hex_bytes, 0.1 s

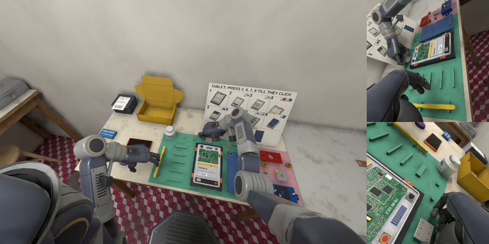R 143 682 422, 0 100 0, -98 0 18, 27, tips 16 18 107, 16 76 107, 7 43 74, -10 40 66, -22 39 59. L -159 574 224, 0 100 0, -94 1 -33, 78, tips 15 0 124, 24 -93 125, 6 -93 125, -10 -40 66, -21 -39 60. Base. Camera 696, 0 78 63, 100 0 0

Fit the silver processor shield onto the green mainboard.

80380381E800800800B828008008008008008008008008008008008008008008008008008008008008002EE800800800800800800800800800800800800800800800800800800
